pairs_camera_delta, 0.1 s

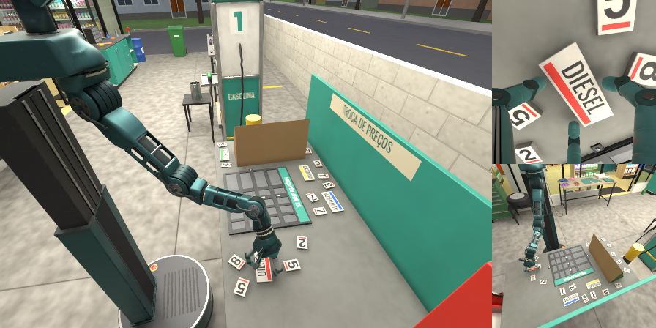R 74 363 847, 2 80 60, -55 -49 67, 87, tips 0 -52 152, 45 26 152, -45 26 152. Base. Camera 819, -2 -80 -60

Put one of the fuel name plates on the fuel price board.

position x=+1 y=+6 z=+4 rotation rx=-0.1 ry=+0.1 rz=-0.2 grip=+1 thumb thumb_x=+0 thumb_y=-1 thumb_z=+0 index index_x=+0 index_y=+1 index_z=+1 middle middle_x=-1 middle_y=+0 middle_z=+0
